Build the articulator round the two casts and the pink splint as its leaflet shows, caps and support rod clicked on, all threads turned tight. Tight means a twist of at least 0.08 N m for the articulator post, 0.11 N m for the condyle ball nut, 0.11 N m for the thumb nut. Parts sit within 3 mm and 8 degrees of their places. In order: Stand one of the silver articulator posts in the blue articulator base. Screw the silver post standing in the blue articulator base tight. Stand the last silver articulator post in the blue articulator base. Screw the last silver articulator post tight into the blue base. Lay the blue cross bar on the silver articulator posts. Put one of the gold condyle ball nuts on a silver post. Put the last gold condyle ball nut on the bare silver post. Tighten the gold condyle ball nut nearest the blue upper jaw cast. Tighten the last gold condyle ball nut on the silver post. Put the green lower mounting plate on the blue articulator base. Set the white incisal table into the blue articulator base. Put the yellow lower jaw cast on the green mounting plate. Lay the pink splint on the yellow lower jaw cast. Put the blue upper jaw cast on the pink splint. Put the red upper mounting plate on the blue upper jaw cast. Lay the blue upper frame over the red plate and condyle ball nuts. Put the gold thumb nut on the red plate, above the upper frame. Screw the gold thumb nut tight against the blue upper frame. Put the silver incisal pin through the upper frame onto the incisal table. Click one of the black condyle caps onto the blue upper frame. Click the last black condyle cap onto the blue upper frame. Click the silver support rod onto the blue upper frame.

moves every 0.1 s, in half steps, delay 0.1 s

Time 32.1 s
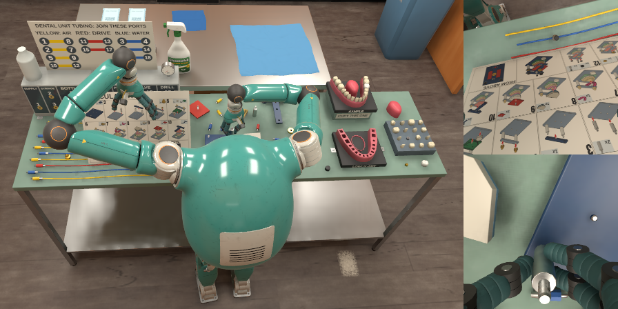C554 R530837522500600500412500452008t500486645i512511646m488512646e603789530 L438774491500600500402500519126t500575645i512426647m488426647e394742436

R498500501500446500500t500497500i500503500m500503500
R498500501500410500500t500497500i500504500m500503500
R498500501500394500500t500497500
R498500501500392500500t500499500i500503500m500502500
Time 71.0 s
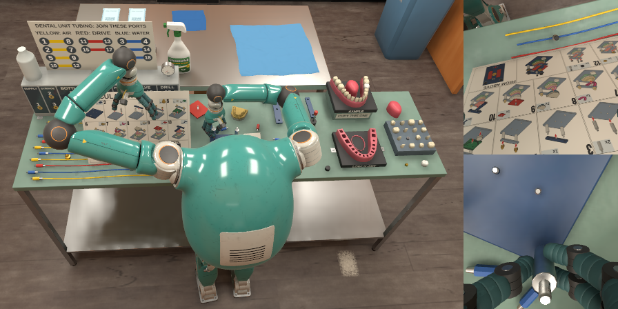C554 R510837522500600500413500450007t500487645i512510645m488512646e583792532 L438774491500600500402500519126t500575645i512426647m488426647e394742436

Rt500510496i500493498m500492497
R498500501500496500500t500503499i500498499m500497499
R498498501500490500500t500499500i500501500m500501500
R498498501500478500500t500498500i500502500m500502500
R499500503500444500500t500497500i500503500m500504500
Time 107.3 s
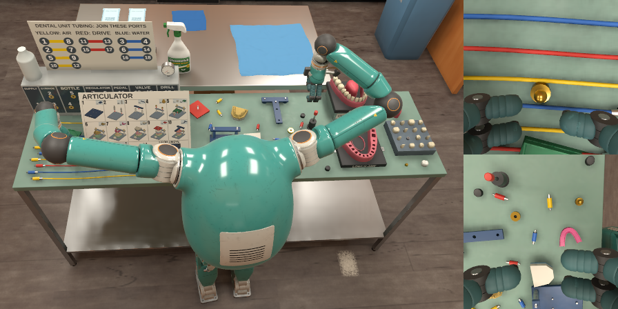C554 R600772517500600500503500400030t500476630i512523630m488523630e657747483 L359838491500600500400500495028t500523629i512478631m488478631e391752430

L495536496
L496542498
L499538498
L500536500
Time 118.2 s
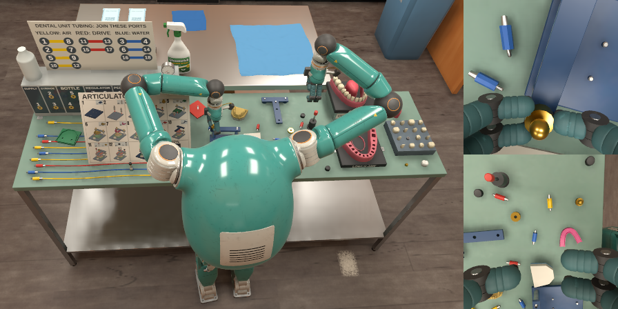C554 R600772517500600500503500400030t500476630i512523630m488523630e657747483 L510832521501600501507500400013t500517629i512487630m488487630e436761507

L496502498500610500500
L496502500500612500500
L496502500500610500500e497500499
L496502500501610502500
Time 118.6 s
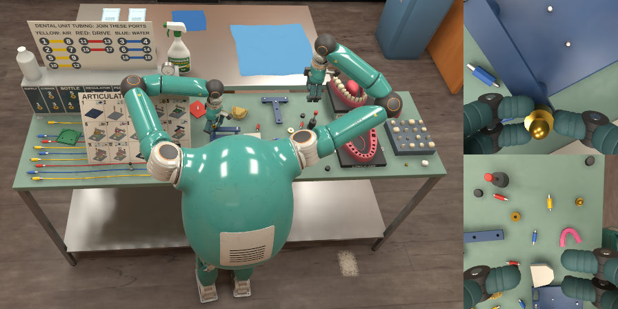C554 R600772517500600500503500400030t500476630i512523630m488523630e657747483 L509832521501600500432501426013t500517629i512487630m488487630e436762507

L496502500501602502500
L496502500500566500500
hold
hold
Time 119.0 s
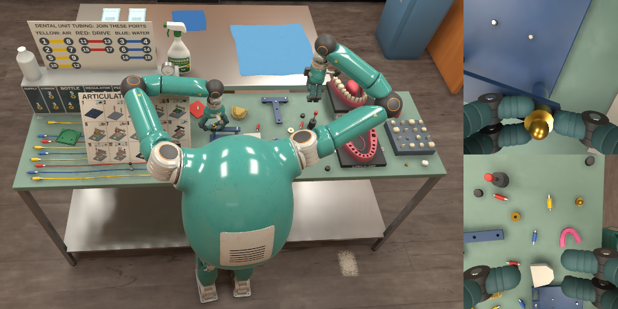C554 R600772517500600500503500400030t500476630i512523630m488523630e657747483 L509832521501600500405501468013t500517629i512487630m488486630e435763507

hold
Lt500498499i500502499m500502499
L496502500500500500500t500501500i500501500m500501500
Lt500502500i500499500m500499500
Lt500503500i500497500m500498500
Lt500504500i500496500m500496500
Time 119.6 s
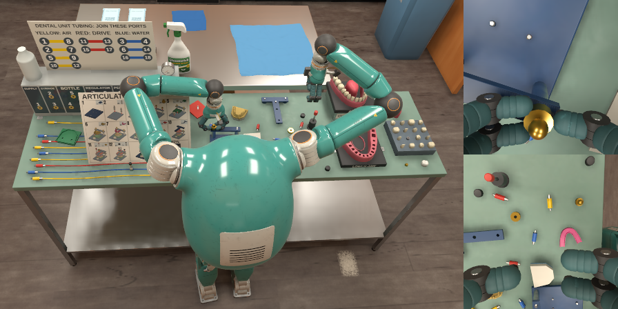C554 R600772517500600500503500400030t500476630i512523630m488523630e657747483 L509832521501600501405501468017t500518629i512485630m488485630e435763507

L498502501t500507500i500491500m500492500
Li500491500m500491500
L500496500i500491500m500494500
L500472500t500501500m500498500
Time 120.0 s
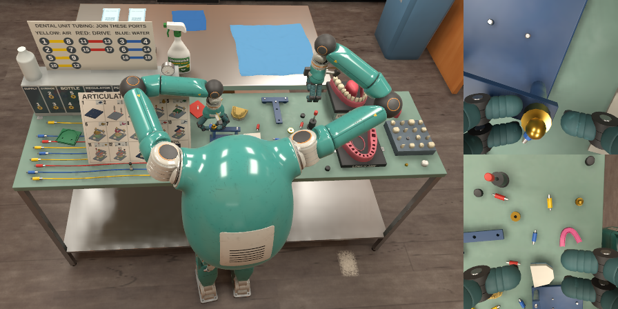C554 R600772517500600500503500400030t500476630i512523630m488523630e657747483 L509831521501600500405501468032t500525629i512475630m488476630e435763507

L499444498500498500500i500499500
L488416491498490501500i500502500
L474400483498482501500e476436474
L461392476500476500500e464428461
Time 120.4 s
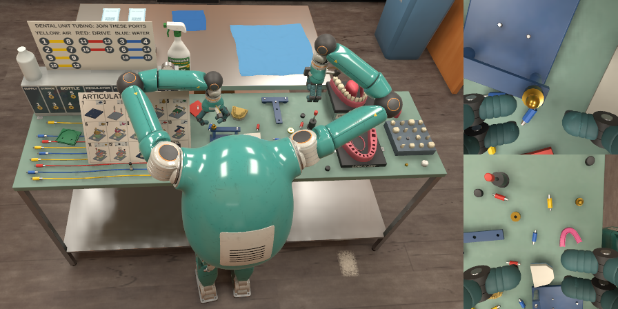C554 R600772517500600500503500400030t500476630i512523630m488523630e657747483 L506815519500600500408500461032t500525629i512475630m488476630e432753504

L455394473500472500500
L451394470498468501500
L450398469498468501500
L448398470498468501500
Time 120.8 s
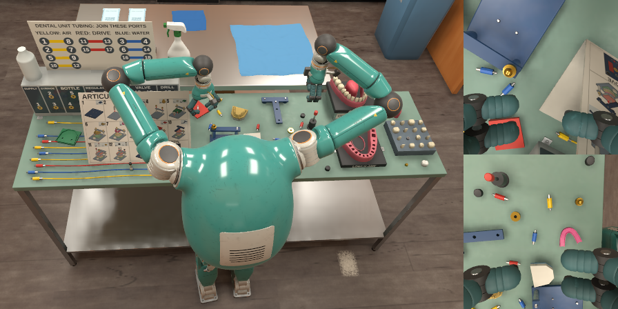C554 R600772517500600500503500400030t500476630i512523630m488523630e657747483 L496792513501600501419501442032t500525629i512476630m488476630e423741493

L444402470498468501500e463452438
L429420465498466501500e454462427
L413440460500464500500e441482416
L398464459500466500500e433502407
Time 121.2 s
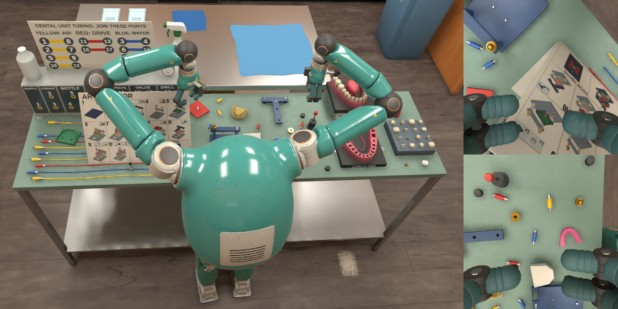C554 R600772517500600500503500400030t500476630i512523630m488523630e657747483 L481775506501600501436501423032t500525629i512476630m488476630e412733477

L389484460498468501500e434514400
L387498459498468501500e441520393
L389502460498468501500e451522390
L391500459499468503500
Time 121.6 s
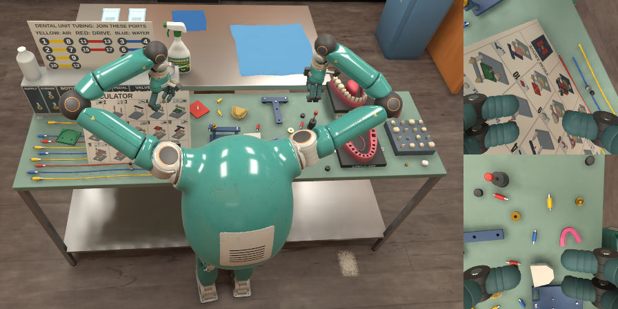C554 R600772517500600500503500400030t500476630i512523630m488523630e657747483 L453773496501600500459501409032t500525629i512476630m488476630e399737454

L398498462499472503500
L419500470498478501500
L442502480498484501500
L471500489501490502500
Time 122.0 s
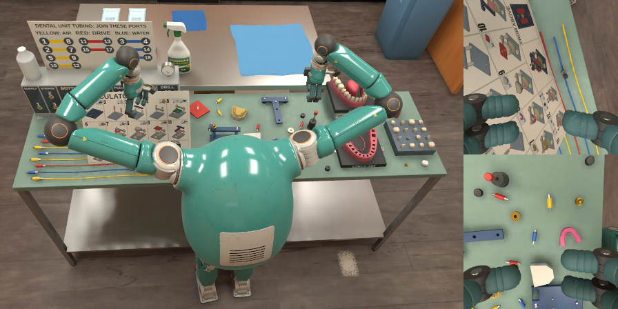C554 R600772517500600500503500400030t500476630i512523630m488523630e657747483 L438773491501600500473500404032t500525629i512476630m488476630e394742436

hold
L500500500
hold
hold
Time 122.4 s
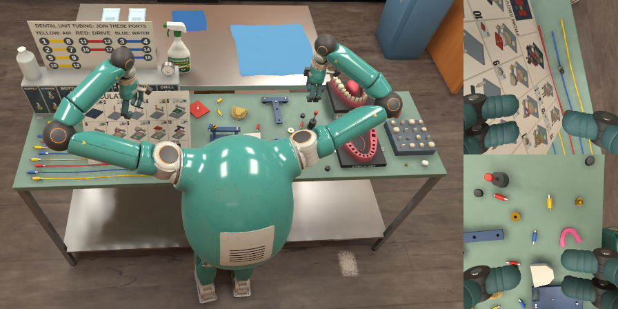C554 R600772517500600500503500400030t500476630i512523630m488523630e657747483 L437773491500600501474501403032t500525629i512476630m488476630e394742435

hold
B498502500
B492507500
B484515500
B475523500
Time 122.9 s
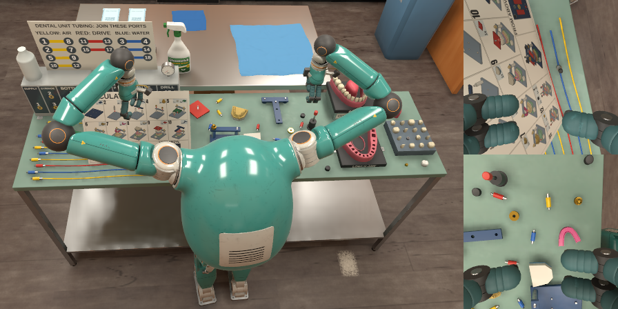C554 R598773514500600499503499400030t500476630i512523630m488523630e655747480 L435773488500600500474500403032t500525629i512476630m488476630e392742431

B469529500
B467531500
B468530500
B471528500
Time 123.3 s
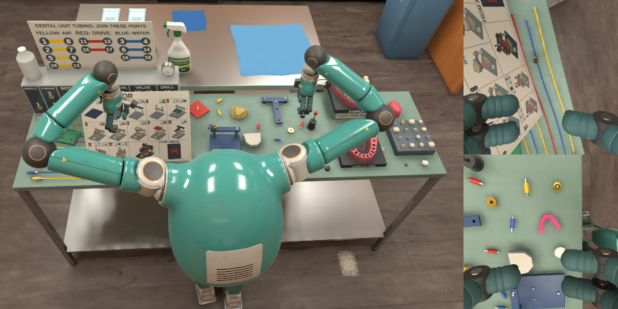C554 R587772497500600500503500400030t500476630i512523630m488523630e644747464 L424773471500600501474501403032t500525629i512476630m488476630e381742416

L502500503 B476523500
B484515500
B492507500
hold
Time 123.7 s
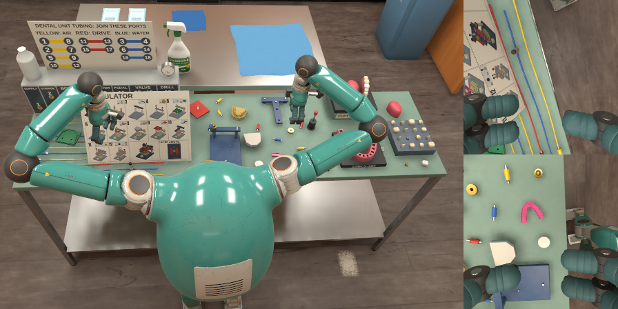C554 R580772488500600500503500400030t500476630i512523630m488523630e638747455 L417773462500600501474501403032t500525629i512476630m488476630e375742407

hold
hold
hold
hold
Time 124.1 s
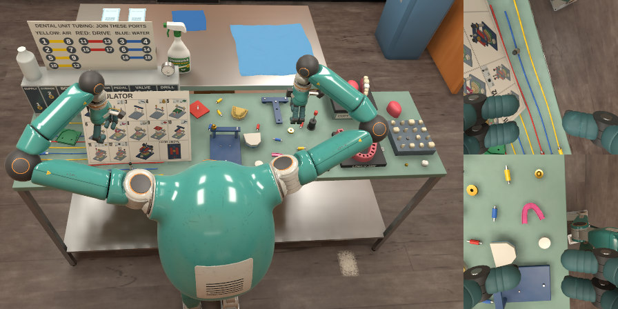C554 R581772489500600500503500400030t500476630i512523630m488523630e638747456 L418773463500600501474501403032t500525629i512476630m488476630e376742407

hold
hold
hold
hold
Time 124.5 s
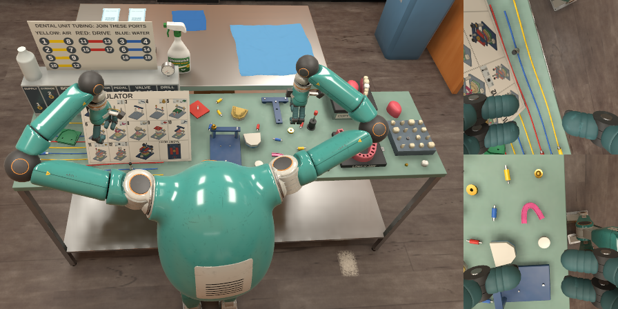C554 R581772489500600500503500400030t500476630i512523630m488523630e638747455 L418773463500600501474501403032t500525629i512476630m488476630e375742407

R511528499500476500500t500501500i500499500m500499500
R522558501500452500500t500502499
R528574500500438500500t500500499i500500501m500500501
R530578499501432502500t500502499i500498500m500498500
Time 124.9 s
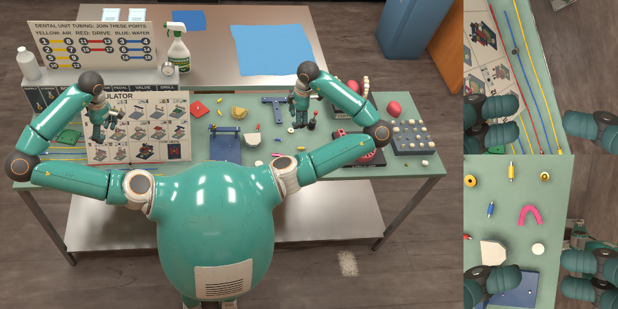C554 R585783489500600499532499405028t500477629i512522631m488522631e641745446 L418773463500600501474501403032t500525629i512476630m488476630e375742407

R530578499501432502500t500500501i500499500m500499500
R531578501503432501500t500500501
R531580501502430499500
R531580501502430499500
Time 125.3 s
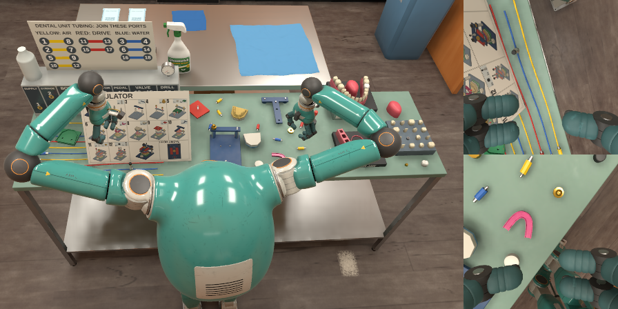C554 R592802489501600499578499438027t500477630i512521631m488521631e641740435 L418773463500600501474501403032t500525629i512476630m488476630e375742407

R531580501500430500500
R530580499501430502500e501502490
R530580499501430502500
R531578501502432499500
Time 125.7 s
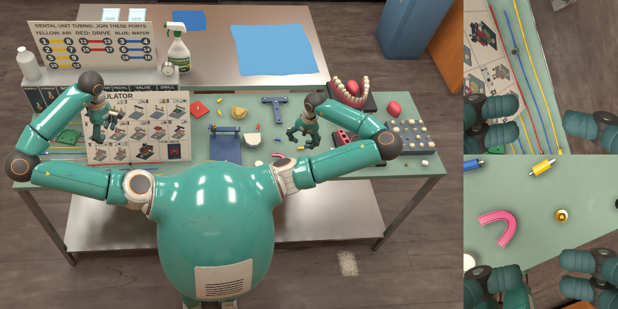C554 R598819490500600499599500484027t500477630i512521631m488521631e641740433 L418773463500600501474501403032t500525629i512476630m488476630e375742407

R531580501502430499500
R528580500502430499500
R525568500500440500500
R521558500500450500500
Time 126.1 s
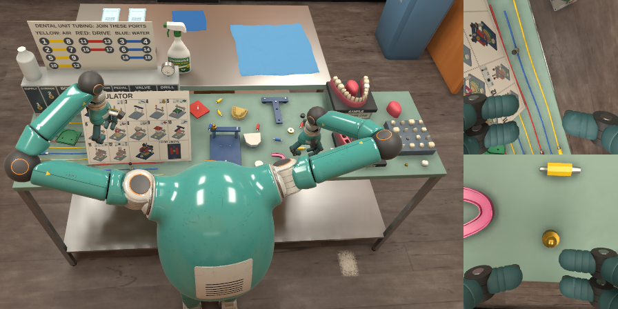C554 R604835490500600499595500531027t500477630i512521631m488521631e642742436 L418773463500600501474501403032t500525629i512476630m488476630e375742407

R513532499502470499500
R504510500
R500500500
hold
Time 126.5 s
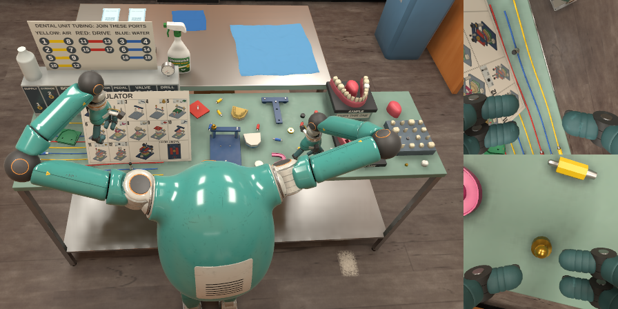C554 R605838490501600500592499540027t500477630i512521631m488521631e642743437 L418773463500600501474501403032t500525629i512476630m488476630e375742407

R500502500
R498516501
R497532502499500503500
R497540502
R499538503
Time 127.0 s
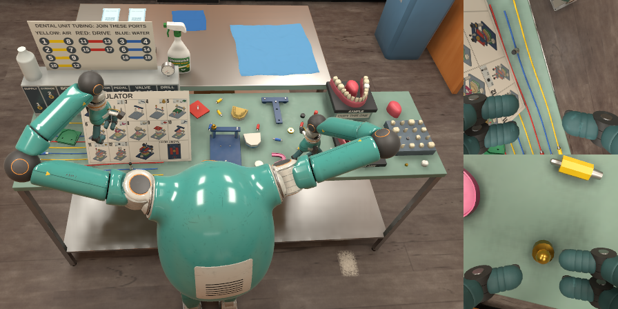C554 R605843490499600500592501540027t500477630i512521631m488521631e643746440 L418773463500600501474501403032t500525629i512476630m488476630e375742407

R500536500
R499532498
R500518500
hold
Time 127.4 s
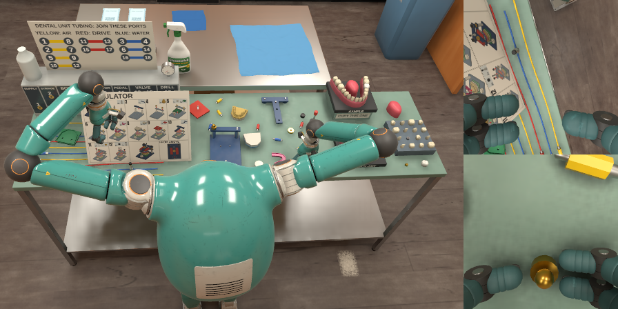C554 R605850490499600500592501539027t500478630i512521630m488521630e643749442 L418773463500600501474501403032t500525629i512476630m488476630e375742407

hold
Rt500504500i500496500m500496500
R501504502500502500500
Rt500504500i500496500m500496500
R502502499500500500500t500503501i500496501m500496501
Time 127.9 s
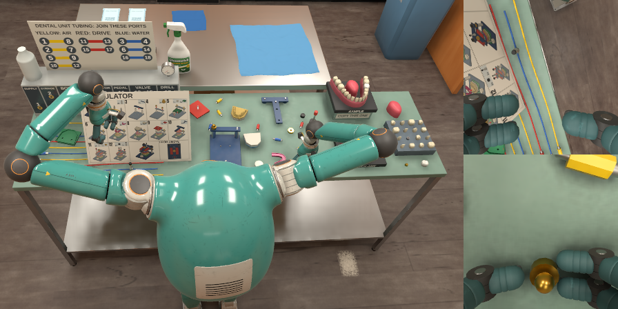C554 R605850490499600500592500539020t500481629i512518630m488518630e643749443 L418773463500600501474501403032t500525629i512476630m488476630e375742407

Ri500496501m500496501
Rt500503500
Rt500499500i500501500m500499500
R500502500t500502498i500498499m500498499
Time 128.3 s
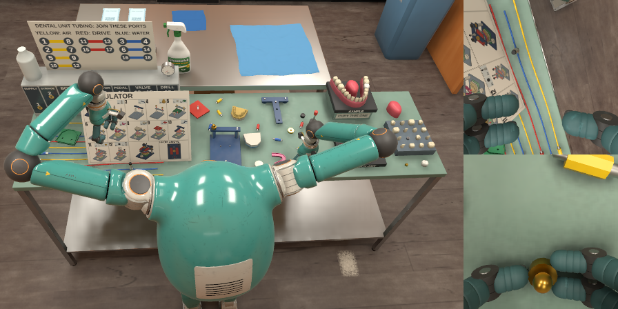C554 R605849490500600500592500539015t500483630i512515631m488515631e643749442 L418773463500600501474501403032t500525629i512476630m488476630e375742407

R500490500t500506496i500495497m500495497
R494474501500498500500t500508495i500493497m500493497
R467460514500492500500
R438456529500484500500t500508496i500493497m500492496
